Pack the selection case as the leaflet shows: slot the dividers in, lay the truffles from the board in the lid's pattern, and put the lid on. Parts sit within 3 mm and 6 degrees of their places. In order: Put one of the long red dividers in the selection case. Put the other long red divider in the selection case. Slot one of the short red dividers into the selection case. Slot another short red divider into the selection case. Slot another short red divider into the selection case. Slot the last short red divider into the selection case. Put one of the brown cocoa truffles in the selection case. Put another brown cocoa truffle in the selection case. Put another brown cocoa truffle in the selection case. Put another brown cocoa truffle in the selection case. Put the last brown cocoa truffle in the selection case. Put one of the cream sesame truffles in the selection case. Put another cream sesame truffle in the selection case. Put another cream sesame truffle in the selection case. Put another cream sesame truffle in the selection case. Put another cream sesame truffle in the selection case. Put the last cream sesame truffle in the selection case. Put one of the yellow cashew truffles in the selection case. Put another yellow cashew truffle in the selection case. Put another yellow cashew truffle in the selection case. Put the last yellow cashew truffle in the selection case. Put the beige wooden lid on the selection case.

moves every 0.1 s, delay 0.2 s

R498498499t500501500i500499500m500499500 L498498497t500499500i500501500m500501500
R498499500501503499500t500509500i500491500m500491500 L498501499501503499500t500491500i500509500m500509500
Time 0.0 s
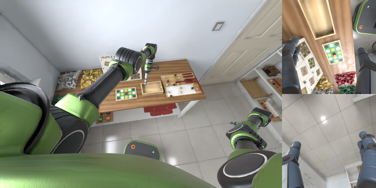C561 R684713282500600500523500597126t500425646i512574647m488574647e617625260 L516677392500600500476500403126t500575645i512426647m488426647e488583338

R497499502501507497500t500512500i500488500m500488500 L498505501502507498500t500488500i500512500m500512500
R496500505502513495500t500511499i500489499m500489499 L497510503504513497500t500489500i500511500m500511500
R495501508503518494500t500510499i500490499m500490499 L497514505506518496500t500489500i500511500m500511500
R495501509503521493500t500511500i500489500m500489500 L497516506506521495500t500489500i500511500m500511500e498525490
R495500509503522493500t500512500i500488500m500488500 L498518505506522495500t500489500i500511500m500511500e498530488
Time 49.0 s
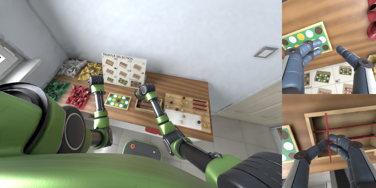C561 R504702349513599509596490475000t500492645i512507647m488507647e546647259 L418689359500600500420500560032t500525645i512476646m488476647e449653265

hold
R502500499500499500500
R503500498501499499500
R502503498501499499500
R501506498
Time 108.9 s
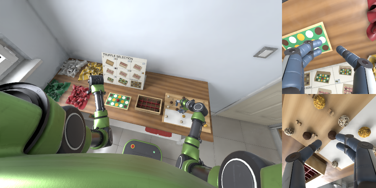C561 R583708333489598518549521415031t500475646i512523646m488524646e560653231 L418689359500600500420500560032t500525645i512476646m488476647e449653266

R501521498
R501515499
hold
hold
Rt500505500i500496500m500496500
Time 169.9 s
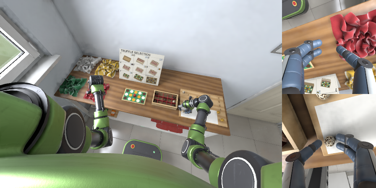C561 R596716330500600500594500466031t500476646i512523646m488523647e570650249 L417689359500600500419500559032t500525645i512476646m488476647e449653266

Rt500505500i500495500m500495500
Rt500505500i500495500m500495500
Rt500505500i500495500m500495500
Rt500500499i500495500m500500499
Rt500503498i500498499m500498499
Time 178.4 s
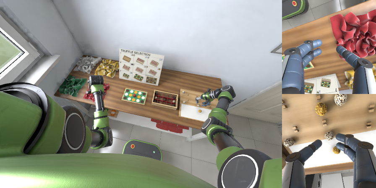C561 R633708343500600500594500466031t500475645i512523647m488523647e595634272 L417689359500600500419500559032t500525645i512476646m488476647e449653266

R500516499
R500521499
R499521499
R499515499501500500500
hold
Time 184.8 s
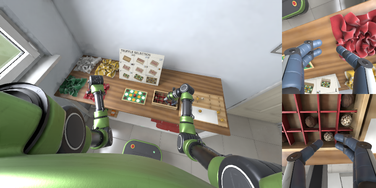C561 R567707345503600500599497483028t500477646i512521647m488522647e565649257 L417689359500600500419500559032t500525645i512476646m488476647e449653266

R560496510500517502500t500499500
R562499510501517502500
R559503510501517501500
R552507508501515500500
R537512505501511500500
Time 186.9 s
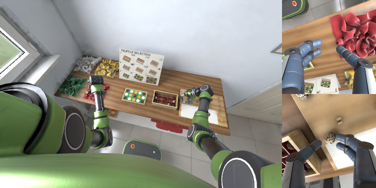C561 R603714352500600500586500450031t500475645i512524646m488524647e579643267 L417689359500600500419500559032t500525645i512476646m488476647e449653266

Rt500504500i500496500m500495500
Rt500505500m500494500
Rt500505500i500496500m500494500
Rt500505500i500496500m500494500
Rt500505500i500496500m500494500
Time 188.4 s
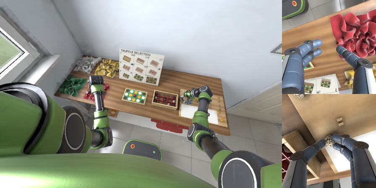C561 R603716352500600500586500450014t500484645i512516646m488515647e579642268 L417689359500600500419500559032t500525645i512476646m488476647e449653266

R500492499
R500483499
R496469501
R490460503
R475465510500499499500
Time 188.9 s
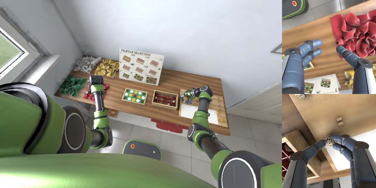C561 R603714352500600500586500450014t500484645i512515646m488515647e579643267 L417689359500600500419500559032t500525645i512476646m488476647e449653266

R460476516499499499500t500507498i500496499m500492497
R447488521499499498500m500491497
R443495523499499498500
R444498523t500507497
R448501520499499499500m500492497
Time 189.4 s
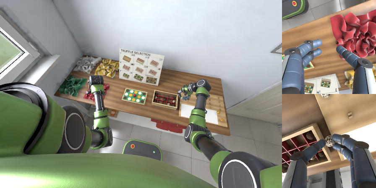C561 R591703357501600499587499450014t500484645i512515646m488515647e574643268 L417689359500600500419500559032t500525645i512476646m488476647e449653266

R459505515
R472509509500499500500
R486507505
hold
hold
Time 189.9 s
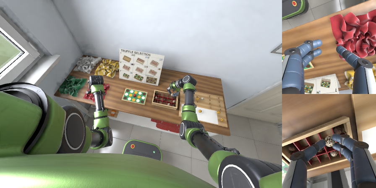C561 R572704364503600498587496452014t500484645i512515646m488515647e568642272 L417689359500600500419500559032t500525645i512476646m488476647e449653265

hold
hold
R500507498
R500515498
R501519498
R501517499t500505499i500497499m500494498
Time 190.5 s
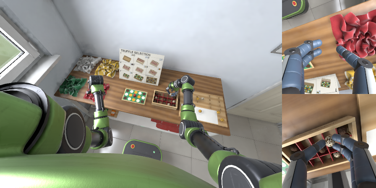C561 R570705365503600499588497452014t500484645i512515646m488515647e568642273 L417689359500600500419500559032t500525645i512476646m488476647e449653266

R501511499t500502500i500499500m500498500
Rt500499500i500501500m500501500
Rt500498500i500502500m500502500
Rt500497500i500503500m500503500
Ri500503500
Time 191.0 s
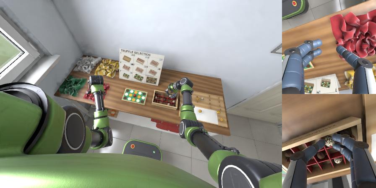C561 R571712365503600498588497452015t500483646i512516646m488515648e568641273 L417689359500600500419500559032t500525645i512476646m488476647e449653265

Ri500501500m500503500
hold
Rt500500499
hold
hold
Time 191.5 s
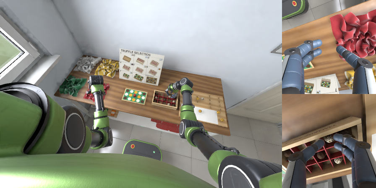C561 R571712365503600499588497452021t500481646i512518646m488519648e568641273 L417689359500600500419500559032t500525645i512476646m488476647e449653266

Rt500499500m500500499
Ri500501500
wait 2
R501490499
R504482499500502500500t500495501i500504501m500504500
R518475498500507500500
R534475497500513500500i500504500
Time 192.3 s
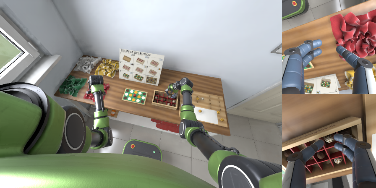C561 R571711365503600498588497452022t500480645i512519646m488519647e568641273 L417689359500600500419500559032t500525645i512476646m488476647e449653265

R550481496500518500500
R560490495501522501500
R565496495501523501500
R567498495501524501500
R567499495501524500500
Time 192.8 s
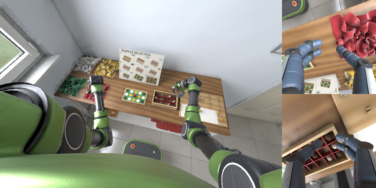C561 R585703364502600498577497436031t500475646i512523647m488523647e572642271 L417689359500600500419500559032t500525645i512476646m488476647e449653266

R567499495501525500500
R567500495501525500500
R567499495501525500500
R567499495500524499500
R566499495501524499500
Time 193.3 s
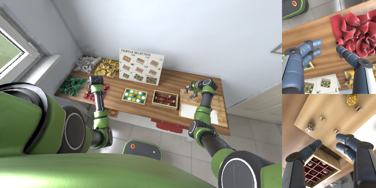C561 R613703363500600499550499413031t500475646i512524647m488523647e581640271 L417689359500600500419500559032t500525645i512476646m488476647e449653266

R564501495501523499500
R560505495501522499500
R544511496501516500500
R527516496500510500500
R512513498500505499500
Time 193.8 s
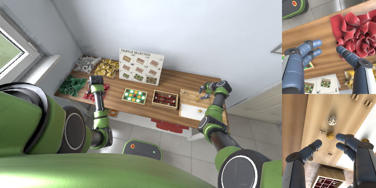C561 R640704361500600500518500402031t500475646i512524647m488523647e593634275 L417689359500600500419500559032t500525645i512476646m488476647e449653266

hold
R501501499
hold
hold
R499499499
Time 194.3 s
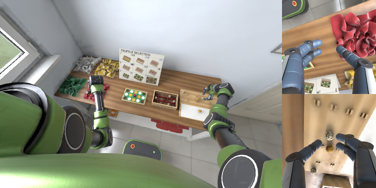C561 R648708360500600500509500400031t500475646i512524647m488523647e597630277 L417689359500600500419500559032t500525645i512476646m488476647e449653265

hold
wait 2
R498507499
R498515499
R498521499
R499521499
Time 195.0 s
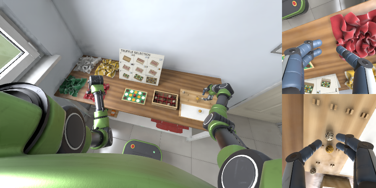C561 R647710360500600500509500400031t500475646i512524647m488523647e597630277 L417689359500600500419500559032t500525645i512476646m488476647e449653266

R499515499
hold
hold
Rt500505500i500496500m500495500
Rt500506500i500495500
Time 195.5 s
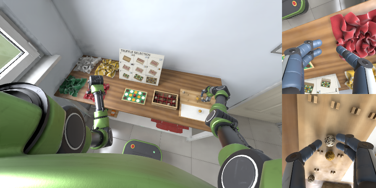C561 R647716360500600500509500400031t500475646i512524647m488523647e599627280 L417689359500600500419500559032t500525645i512476646m488476647e449653265

Rt500506500i500495500m500495500
Rt500506500i500495500m500495500
Rt500506500i500495500m500495500
Rt500501500i500499500m500495500
Rt500503499i500499499m500499499
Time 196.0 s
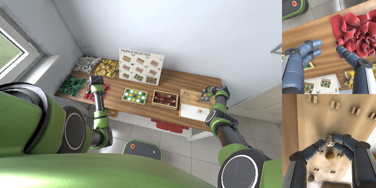C561 R647716360500600500509500400018t500483646i512518647m488517647e599627280 L417689359500600500419500559032t500525645i512476646m488476647e449653265

Rt500506497i500496498m500497498
Rt500509496i500493498m500495498
Rt500507497i500494498
Rt500506498
hold
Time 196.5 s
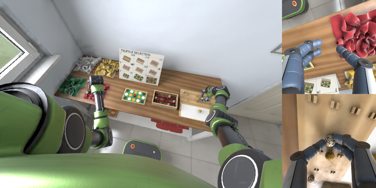C561 R647716360500600500509500400015t500485645i512518646m488516646e599627280 L417689359500600500419500559032t500525645i512476646m488476647e449653265

hold
R499490499t500506498i500494498
R498480499
R493467498500498500500t500507498
R484459497500494500500i500493498m500495498
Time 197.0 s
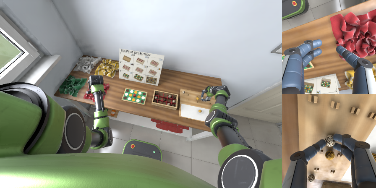C561 R647715360500600500509500400015t500485645i512518646m488515646e599627280 L417689359500600500419500559032t500525645i512476646m488476647e449653265

R467465495500488500500m500494498
R451478493500482500500t500508497i500492498
R440491492499478500500
R436497492499476500500
R435499493499476501500
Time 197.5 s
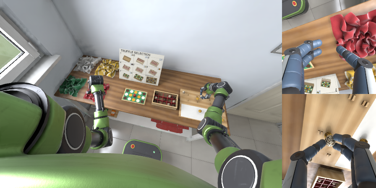C561 R636703359501600500523500403014t500485645i512517646m488515646e591636273 L417689359500600500419500559032t500525645i512476646m488476647e449653266

R435499492499476501500
R436499492499476500500
R436499492499476500500
R436500492499476500500
R436500492499476500500
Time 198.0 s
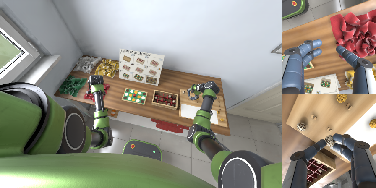C561 R609702356501600499555498417014t500485645i512517647m488515646e579643266 L417689359500600500419500559032t500525645i512476646m488476647e449653266

R436500492500476500500
R436499492500476501500
R436499492500476501500
R436499492499476500500
R436499492499476500500
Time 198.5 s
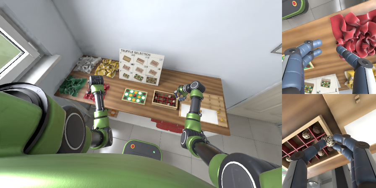C561 R582702354502600499580498441014t500485645i512517647m488515646e570647261 L417689359500600500419500559032t500525645i512476646m488476647e449653266

R437499492499477500500
R439500492500477500500
R443502492500479500500
R455505494500483500500
R469508495500488501500
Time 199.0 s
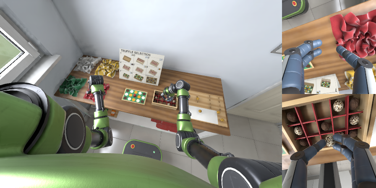C561 R555702351504600499596496471014t500485645i512517647m488515646e563648260 L417689359500600500419500559032t500525645i512476646m488476647e449653266

R483507497
hold
hold
R500500499
hold
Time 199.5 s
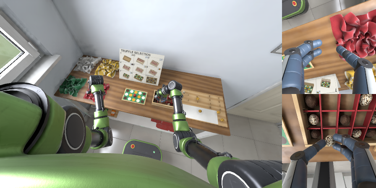C561 R545705350503600500599497484014t500485645i512517647m488515646e559648260 L417689359500600500419500559032t500525645i512476646m488476647e449653266

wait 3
R501500499
hold
hold
R501499499
hold
hold
R500506498
R500514498
R500518498
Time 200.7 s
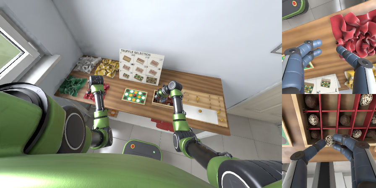C561 R545705350503600500599497484014t500485645i512517647m488515646e559648260 L417689359500600500419500559032t500525645i512476646m488476647e449653266

R500516499500500499500t500505499i500494498m500496499
R500510499t500502499i500498499m500498499
Rt500499500i500501500m500501500
R501501499t500498500i500502500m500502500
Rt500497500i500503500m500503500
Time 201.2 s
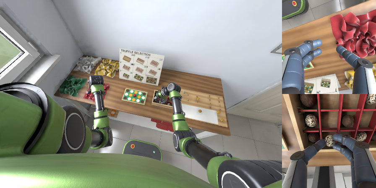C561 R545711349504600499599496484015t500484645i512518647m488515646e559648261 L417689359500600500419500559032t500525645i512476646m488476647e449653266

hold
Rt500497500i500501500m500502500
Ri500499500
Rm500501500
hold
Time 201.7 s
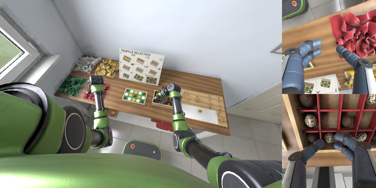C561 R545711349504600500599496484022t500480646i512521647m488518646e559648261 L417689359500600500419500559032t500525645i512476646m488476647e449653266

hold
R500492499
R503483500500501501500t500496500i500504500m500504500
R514476505500505501500
R527474511500511501500m500504500
R540480517500516500500
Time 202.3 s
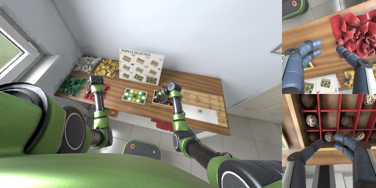C561 R546708350503600500599497484026t500478646i512521647m488521646e559648260 L417689359500600500419500559032t500525645i512476646m488476647e449653266

R549489521500520500500
R555495523500522501500
R557498524501523501500
R558499524501523501500
R557499524501523500500
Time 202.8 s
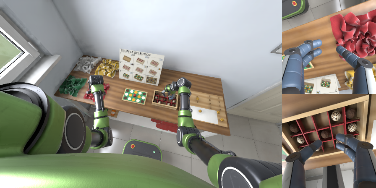C561 R564702358502600499591498460031t500476646i512523647m488524647e564646265 L417689359500600500419500559032t500525645i512476646m488476647e449653266

R557499524501522500500
R557499524501522500500
R557499524501523500500
R557499524501523500500
R554502523501522500500
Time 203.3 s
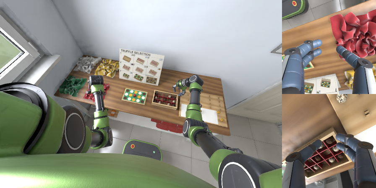C561 R587703368500600499573499432031t500476646i512523647m488524647e573641274 L417689359500600500419500559032t500525645i512476646m488476647e449653266

R549506520501520500500
R535512514501514499500
R521516508501508499500
R509513503501504499500
hold
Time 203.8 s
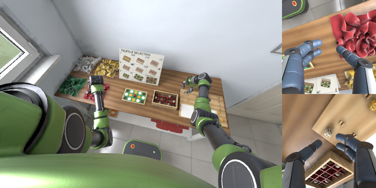C561 R607705377499600499552500414031t500476646i512523647m488524647e582631284 L417689359500600500419500559032t500525645i512476646m488476647e449653265

hold
hold
hold
hold
hold
hold
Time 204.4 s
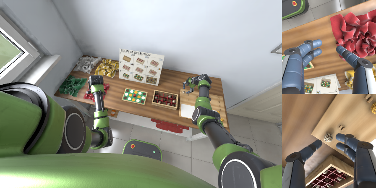C561 R609708378500600500550500413031t500476646i512523647m488524647e584630286 L417689359500600500419500559032t500525645i512476646m488476647e449653265

R499499499
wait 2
R496507499
R494515499
R494521498
R495521498
R497514499
hold
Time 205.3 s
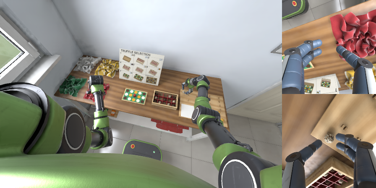C561 R607712378500600500550500413031t500476646i512523647m488524647e584629287 L417689359500600500419500559032t500525645i512476646m488476647e449653265

hold
Rt500504500i500496500m500496500
R500499498t500505500i500495500m500495500
Rt500505500i500495500m500495500
Rt500505500i500495500m500495500
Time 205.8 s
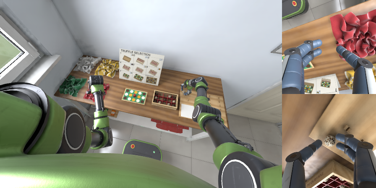C561 R607716378500600500550500413029t500476646i512523647m488523647e584627289 L417689359500600500419500559032t500525645i512476646m488476647e449653265

Rt500505500i500495500m500495500
Rt500505500i500495500m500495500
Rt500501500i500499500m500499500
Rt500504498i500497499m500498499
Rt500507497i500495498m500495498
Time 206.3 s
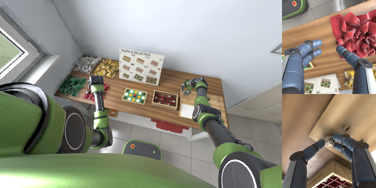C561 R607716378500600500550500413017t500483646i512516647m488516647e584627288 L417689359500600500419500559032t500525645i512476646m488476647e449653265

Rt500509496i500493497m500493497
hold
Rt500508497i500493498m500493498
hold
hold
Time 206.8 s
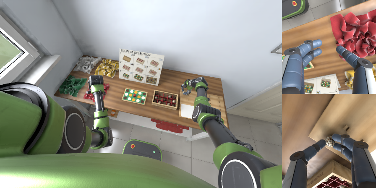C561 R607716378500600500550500413014t500485645i512515646m488516646e584627288 L417689359500600500419500559032t500525645i512476646m488476647e449653265

R499491499
R499482499
R495469499500498500500
R489460497500497500500
R472465494500492500500
